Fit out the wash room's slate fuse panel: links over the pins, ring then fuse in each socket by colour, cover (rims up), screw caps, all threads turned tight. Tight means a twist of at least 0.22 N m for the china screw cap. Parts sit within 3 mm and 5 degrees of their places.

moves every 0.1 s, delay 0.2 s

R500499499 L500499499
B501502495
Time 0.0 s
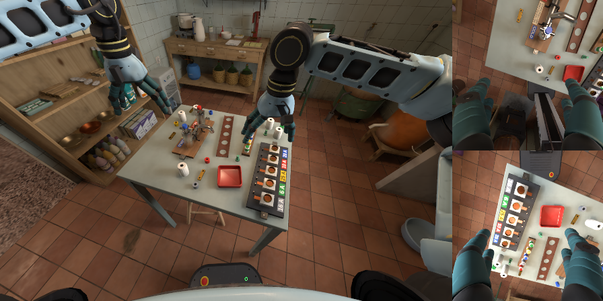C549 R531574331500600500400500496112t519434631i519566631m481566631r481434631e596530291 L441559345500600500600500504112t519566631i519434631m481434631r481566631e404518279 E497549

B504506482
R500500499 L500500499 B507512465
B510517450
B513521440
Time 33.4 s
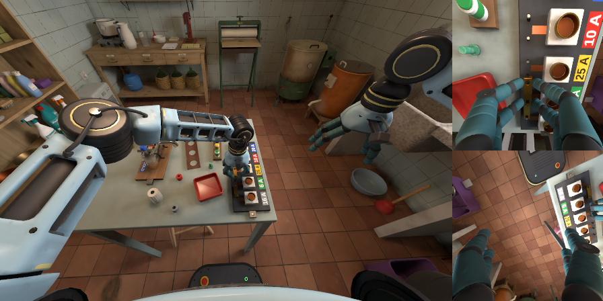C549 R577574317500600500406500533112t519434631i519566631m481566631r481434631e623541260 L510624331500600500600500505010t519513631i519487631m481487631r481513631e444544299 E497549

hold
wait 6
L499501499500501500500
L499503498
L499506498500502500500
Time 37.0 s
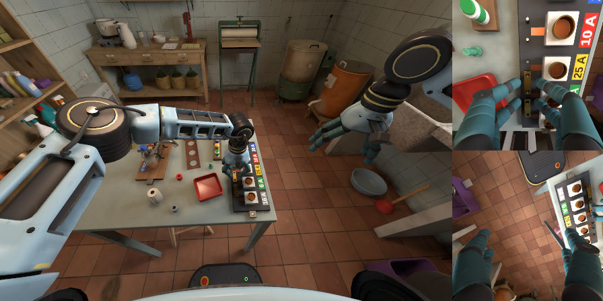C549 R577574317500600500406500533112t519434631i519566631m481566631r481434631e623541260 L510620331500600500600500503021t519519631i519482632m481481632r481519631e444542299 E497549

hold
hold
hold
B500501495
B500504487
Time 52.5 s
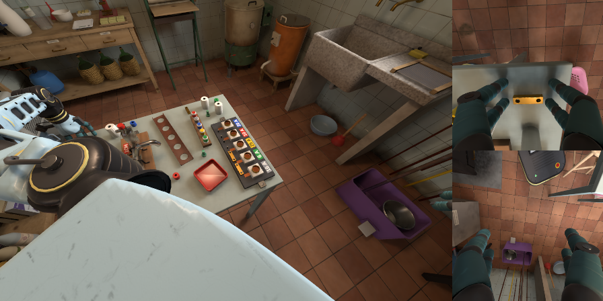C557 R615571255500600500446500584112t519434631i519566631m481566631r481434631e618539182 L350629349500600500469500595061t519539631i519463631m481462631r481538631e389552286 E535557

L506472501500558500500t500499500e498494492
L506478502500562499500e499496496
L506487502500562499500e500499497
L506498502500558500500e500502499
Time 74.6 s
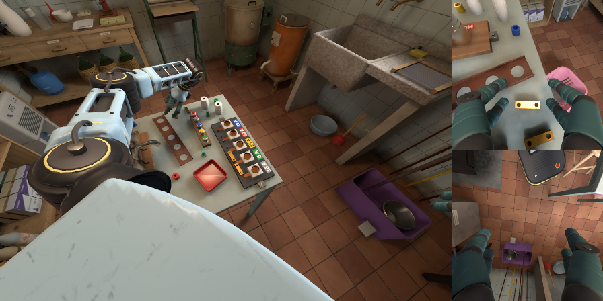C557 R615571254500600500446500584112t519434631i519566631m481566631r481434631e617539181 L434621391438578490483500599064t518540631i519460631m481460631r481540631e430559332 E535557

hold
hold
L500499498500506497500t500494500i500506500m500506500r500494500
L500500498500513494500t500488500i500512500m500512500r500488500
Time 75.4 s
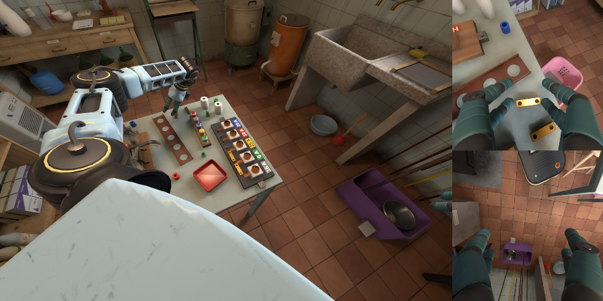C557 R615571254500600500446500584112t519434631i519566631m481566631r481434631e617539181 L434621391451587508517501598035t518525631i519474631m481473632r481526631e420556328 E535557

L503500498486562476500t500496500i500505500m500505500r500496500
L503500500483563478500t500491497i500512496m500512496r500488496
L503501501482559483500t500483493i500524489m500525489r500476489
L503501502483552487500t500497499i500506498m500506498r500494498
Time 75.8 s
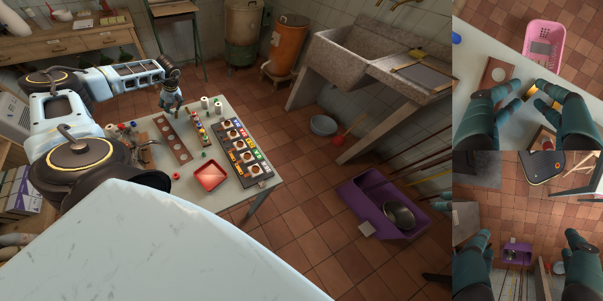C557 R615571255500600500446500584112t519434631i519566631m481566631r481434631e617539182 L436622391482597516573502568018t518517630i519483630m481483630r481517630e408551319 E535557

L503500502486539491500t500508503i500490504m500490504r500510504
L503499501490527495500
L502499500494515498500
Lt500502501m500496501
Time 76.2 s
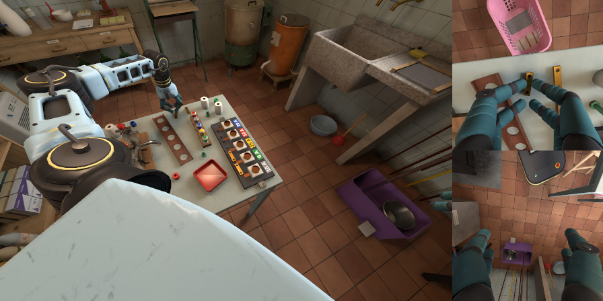C557 R615571255500600500446500584112t519434631i519566631m481566631r481434631e617539181 L438622392500600502598500522015t518517630i519485630m481485630r481515630e410552321 E535557

hold
hold
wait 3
L499504498
L499510498
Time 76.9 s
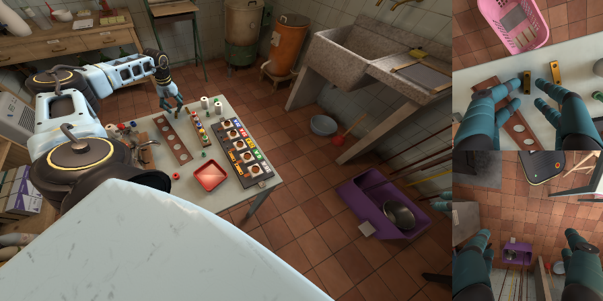C557 R615571255500600500446500584112t519434631i519566631m481566631r481434631e617539181 L438622392500600500599500516021t518519631i519481631m481481631r481519631e411553322 E535557

L499518498
L499522498
L499520498
L500514499
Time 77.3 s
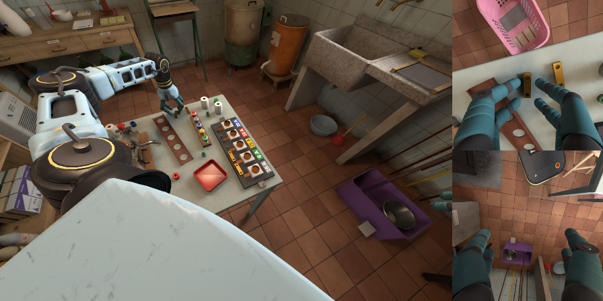C557 R615571255500600500446500584112t519434631i519566631m481566631r481434631e617539181 L438628391500600500599500516021t518519631i519481631m481481631r481519631e412554322 E535557

L500507499
hold
L499503499500499500500
hold
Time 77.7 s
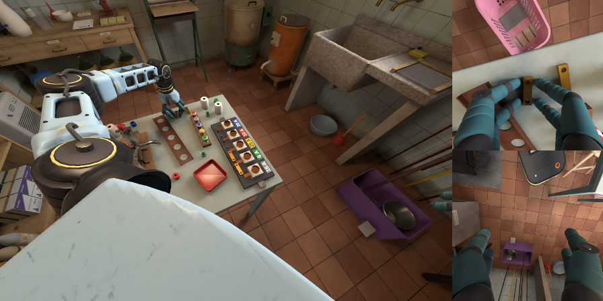C557 R615571255500600500446500584112t519434631i519566631m481566631r481434631e617539182 L437631392500600500599500516021t518519631i519481631m481481631r481519631e412555323 E535557

hold
Lt500495500i500505500m500504500r500496500
hold
Lm500505500r500495500
Lt500495500i500505500m500505500r500495500
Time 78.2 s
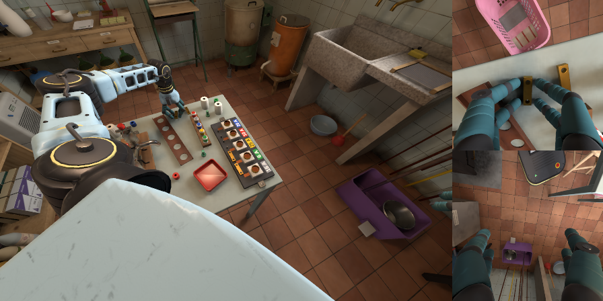C557 R615571255500600500446500584112t519434631i519566631m481566631r481434631e617539182 L437631392500600500599500517016t518516631i519483631m481483631r481517631e412555323 E535557

Lt500495500i500505500
Lt500495500i500505500m500505500r500495500
Lt500498499i500504499m500504499r500497499
Lt500497498i500506497m500506497r500495497
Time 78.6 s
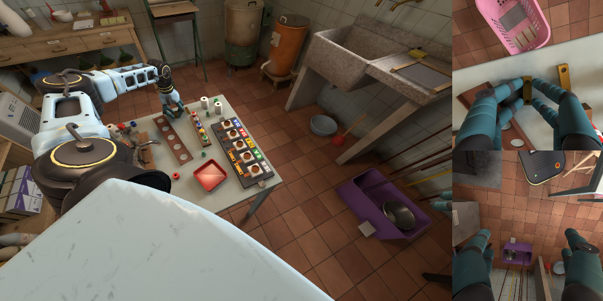C557 R615571255500600500446500584112t519434631i519566631m481566631r481434631e617539182 L437631392500600500599500517011t518513631i519485632m481486631r481514631e412555323 E535557

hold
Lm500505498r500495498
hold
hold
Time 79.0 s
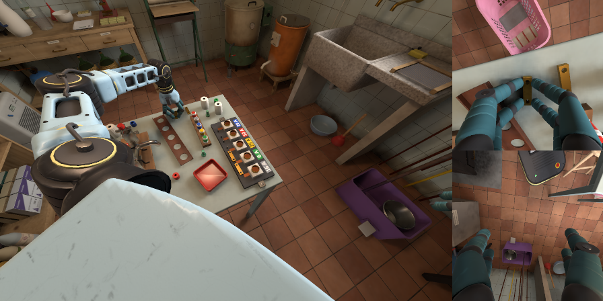C557 R615571255500600500446500584112t519434631i519566631m481566631r481434631e617539182 L437631392500600500599500517010t518513631i519486631m481487631r481513630e412555323 E535557

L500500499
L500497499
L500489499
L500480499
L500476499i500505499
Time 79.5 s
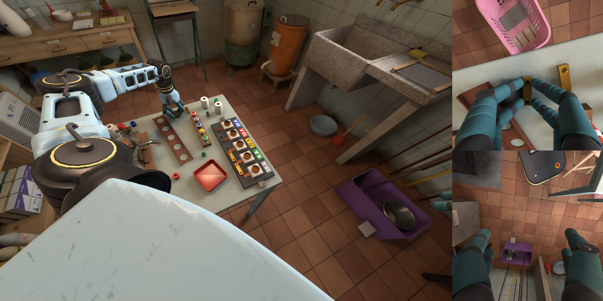C557 R615571255500600500446500584112t519434631i519566631m481566631r481434631e617539181 L438630391500600500599500517010t518513631i519486631m481487631r481513631e412554322 E535557

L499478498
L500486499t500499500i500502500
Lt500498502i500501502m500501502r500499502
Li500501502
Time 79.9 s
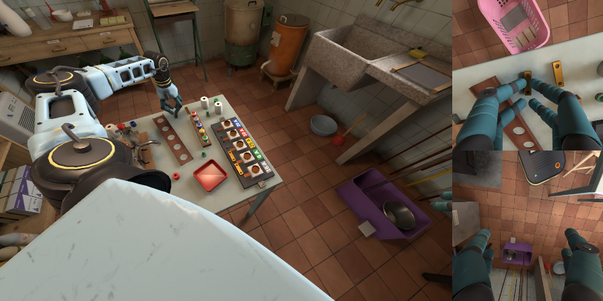C557 R615571255500600500446500584112t519434631i519566631m481566631r481434631e617539182 L437623391500600500599500517003t518510630i519491629m481491629r481509629e410553321 E535557

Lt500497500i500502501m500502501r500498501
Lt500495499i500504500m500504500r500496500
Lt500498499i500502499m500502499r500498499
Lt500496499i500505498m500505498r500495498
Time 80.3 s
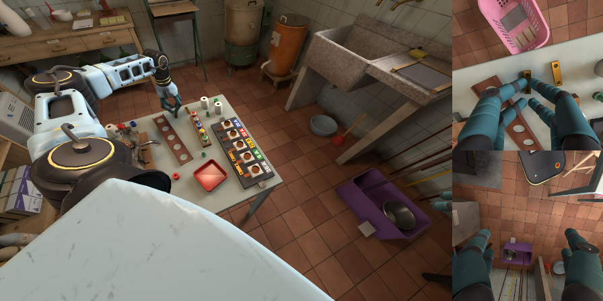C557 R615571255500600500446500584112t519434631i519566631m481566631r481434631e617539181 L438623391500600500599500517000t518506631i519493631m481493631r481507631e411553321 E535557

hold
Li500505498
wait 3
L499496499t500499499i500504498m500503499r500498499
L499493499t500506500i500496500m500495500r500505500
L500490499t500515500i500486500m500485500r500514500
L500490499t500518500i500483500m500482500r500517500
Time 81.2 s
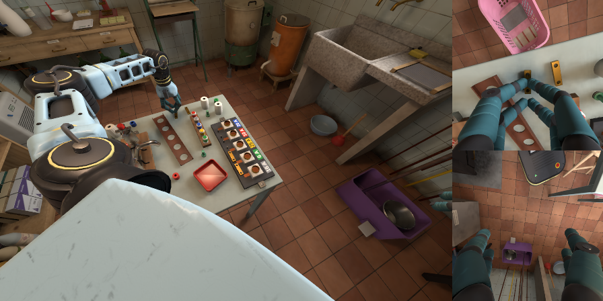C557 R615571255500600500446500584112t519434631i519566631m481566631r481434631e617539181 L437622391500600500599500517000t518507631i519492631m481493631r481508631e410552321 E535557

L500493499i500486500
Lr500508500
Lm500497500
L500499499
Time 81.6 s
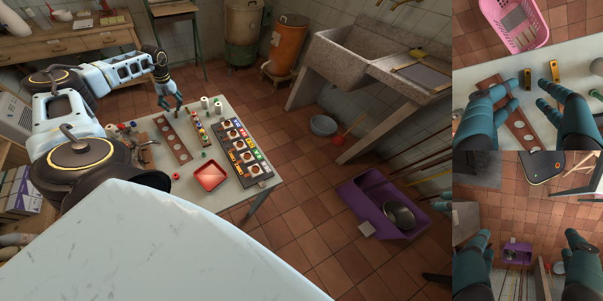C557 R615571255500600500446500584112t519434631i519566631m481566631r481434631e617539181 L437619392500600500599500517032t518525631i519476631m481476631r481524631e410552321 E535557

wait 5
L500502499t500496500i500505500m500504500r500496500
L500504500500499500500
L500506500t500496500i500505500m500504500r500496500
L499507500500498500500t501500500i500501500m500501500r500499500
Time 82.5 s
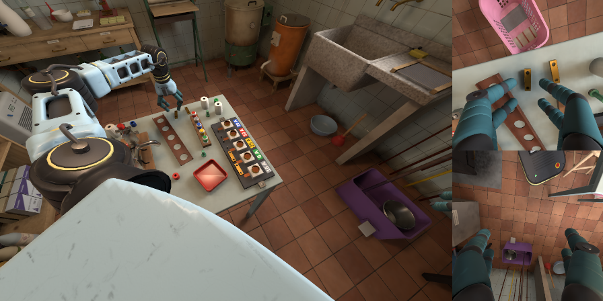C557 R615571255500600500446500584112t519434631i519566631m481566631r481434631e617539181 L438620392500600500599500517030t518523631i519477631m481477631r481523631e410552321 E535557

Lt500492498i500512497m500512497r500488497
L500502499t500498500i500501500m500502500r500498500
Lt500492498i500513496m500512496r500488496
Lt500502501i500496501m500497501r500503501
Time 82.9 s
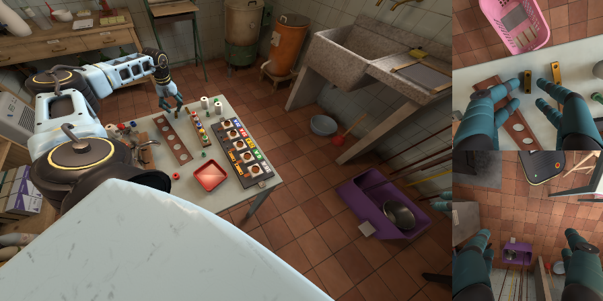C557 R615571255500600500446500584112t519434631i519566631m481566631r481434631e617539181 L437622392500600500598500519017t519518630i519484630m481484630r481517630e411553321 E535557

hold
hold
hold
hold
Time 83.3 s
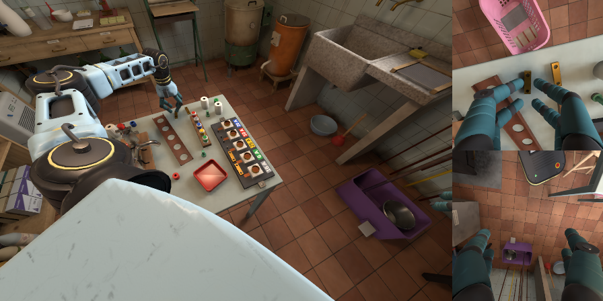C557 R615571255500600500446500584112t519434631i519566631m481566631r481434631e617539181 L437622392500600500598500519018t519518631i519483630m481484630r481517630e411553322 E535557

L499504499r500501501
L499510499
L500518499
L500522499
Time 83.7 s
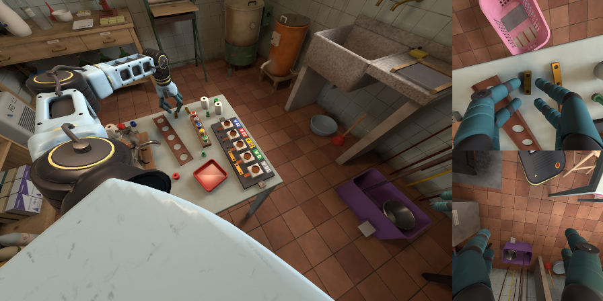C557 R615571255500600500446500584112t519434631i519566631m481566631r481434631e617539181 L437624392500600500598500519021t519519631i519481631m481482631r481519631e411553322 E535557

L500519499
L500514498
L500507498
L500503499501500500500
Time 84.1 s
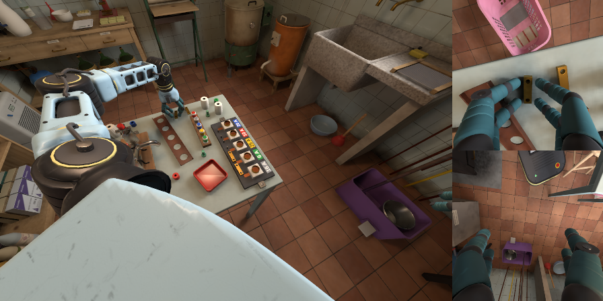C557 R615571254500600500446500584112t519434631i519566631m481566631r481434631e617539181 L437630392500600500598500519021t519519631i519481631m481482631r481519631e412555322 E535557

hold
hold
L499501499
Lt500496500i500504500m500504500r500496500
hold
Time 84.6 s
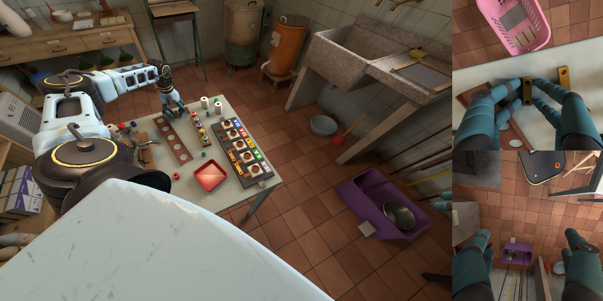C557 R615571255500600500446500584112t519434631i519566631m481566631r481434631e617539182 L437631392500600500598500519021t519519631i519481631m481482631r481518631e412555323 E535557

Lt500496500i500504500r500495500
Lt500496500i500504500m500504500r500495500
Lt500496500i500504500r500495500
Lt500498500i500504500m500504500r500495500
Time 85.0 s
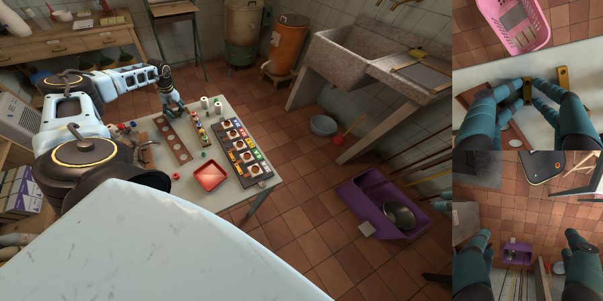C557 R615571255500600500446500584112t519434631i519566631m481566631r481434631e617539182 L438631392500600500598500519013t519514631i519485631m481486631r481516631e412555323 E535557

Li500502499m500501499r500497499
Lt500497498i500505497m500504498r500494497
hold
Lt500497499i500505499
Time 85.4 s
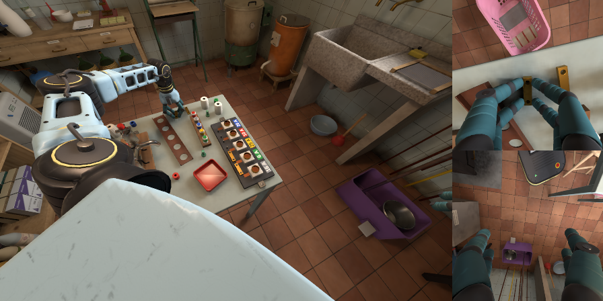C557 R615571255500600500446500584112t519434631i519566631m481566631r481434631e617539182 L438631392500600500598500519011t519513631i519486631m481487631r481514631e412555323 E535557

Lr500496499
hold
hold
L499499499
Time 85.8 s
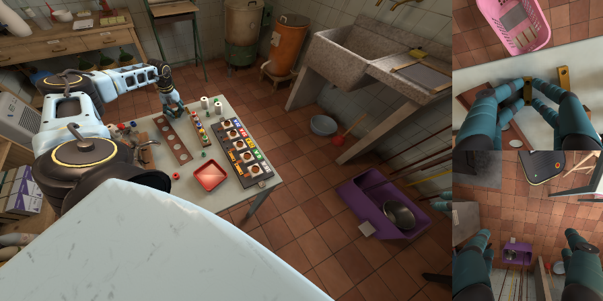C557 R615571255500600500446500584112t519434631i519566631m481566631r481434631e617539182 L437631392500600501598500519010t519513631i519487631m481487630r481514631e412555323 E535557

L499496499
L499488499
L500480499
L500476499i500505498
L500478499
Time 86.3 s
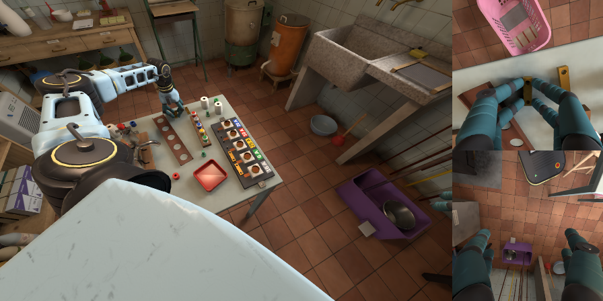C557 R615571254500600500446500584112t519434631i519566631m481566631r481434631e617539181 L437629392500600500598500519010t519513631i519486631m481487630r481514631e411554322 E535557

L500486499
L500493499
hold
hold
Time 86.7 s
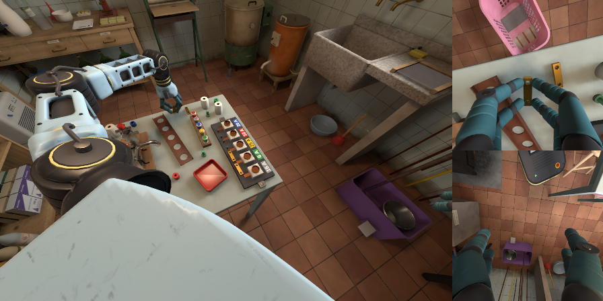C557 R615571255500600500446500584112t519434631i519566631m481566631r481434631e617539181 L437622392500600500598500519010t519513631i519487631m481487630r481514631e411553321 E535557

hold
L505496496
L510492492500499500500
L520485486500498500500
L529479481500497500500
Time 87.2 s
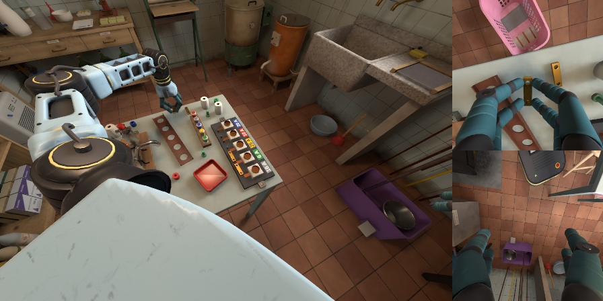C557 R615571254500600500446500584112t519434631i519566631m481566631r481434631e617539181 L438622391500600500598500519010t519513631i519487631m481487630r481514631e410552321 E535557

L540475474500495500500
L547475470500494500500
L552479466500494500500
L555486465499494499500
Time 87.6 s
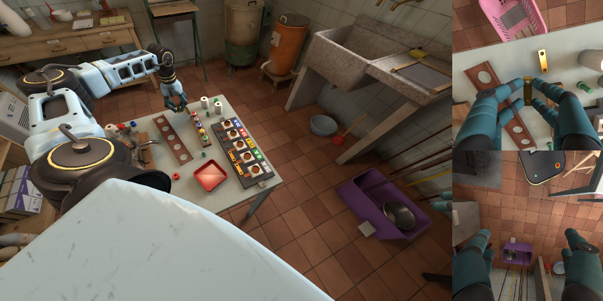C557 R615571255500600500446500584112t519434631i519566631m481566631r481434631e617539181 L449615385500600501597500523010t519513631i519487631m481487630r481514631e409551320 E535557

L556495464499494499500
L556502464499494499500
L555511464499494500500
L553517465499494500500e523510516
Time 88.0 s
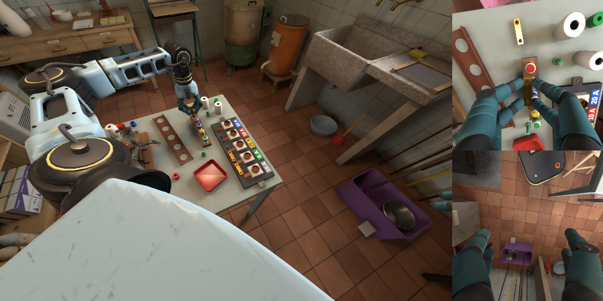C557 R615571255500600500446500584112t519434631i519566631m481566631r481434631e617539182 L468610373500600501595500531010t519513631i519487631m481487630r481514631e412552322 E535557

L548522469499495500500e525510516
L541522473500495499500
L530518480
L520512486500498499500
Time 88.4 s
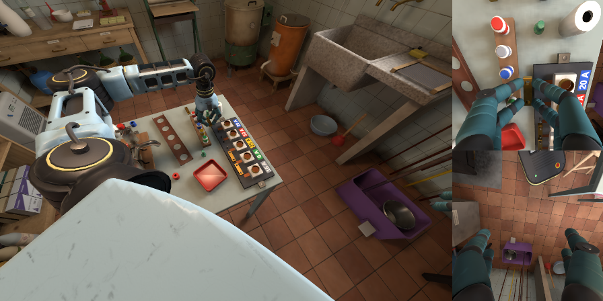C557 R615571255500600500446500584112t519434631i519566631m481566631r481434631e617539181 L486617362499600500593501537010t519513631i519487631m481487630r481514631e419556328 E535557

L510506492
hold
hold
hold
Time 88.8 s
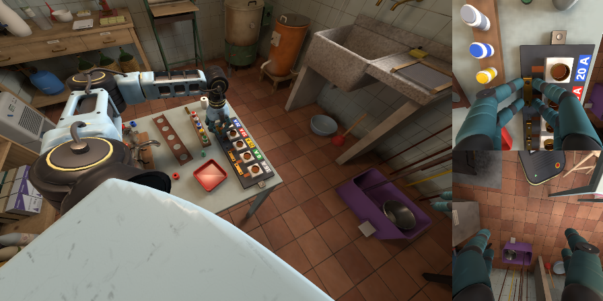C557 R615571254500600500446500584112t519434631i519566631m481566631r481434631e617539181 L493621357500600500592500540010t519513631i519487631m481487630r481514631e422557329 E535557

hold
hold
hold
hold
hold
hold
hold
L499500499
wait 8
L500501500
L500504500
L500506500
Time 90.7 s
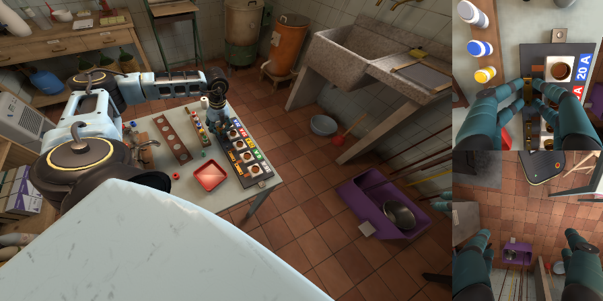C557 R615571254500600500446500584112t519434631i519566631m481566631r481434631e617539181 L493621357500600500592500539010t519513631i519487631m481487630r481514631e422557329 E535557

L499508500
L499510499
L499511499
L500510499
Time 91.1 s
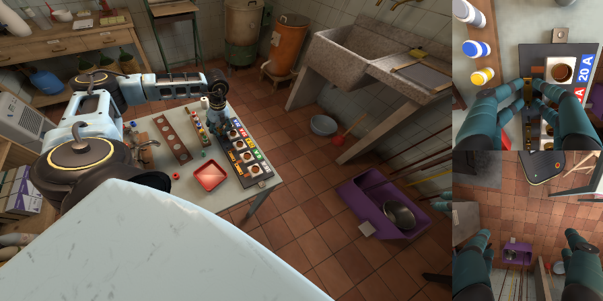C557 R615571254500600500446500584112t519434631i519566631m481566631r481434631e617539181 L493624357500600500592500539010t519513631i519487631m481487630r481514631e423558329 E535557

L500509499
hold
L499502499
hold
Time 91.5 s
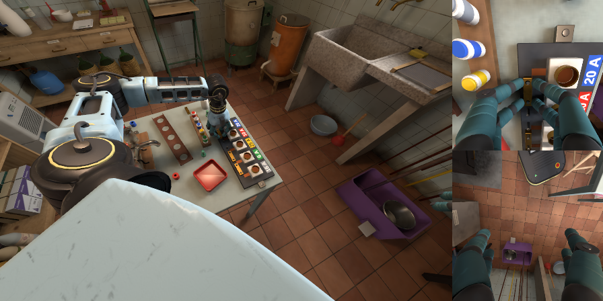C557 R615571254500600500446500584112t519434631i519566631m481566631r481434631e617539181 L493628357500600500592500539010t519513631i519487631m481487630r481514631e423559329 E535557

hold
Lt500498500i500503499m500502500r500498500
Lt500499500i500499500m500499500r500499500
Lt500502500i500498500m500498500r500502500
Lt500505500i500496500m500496500r500504500
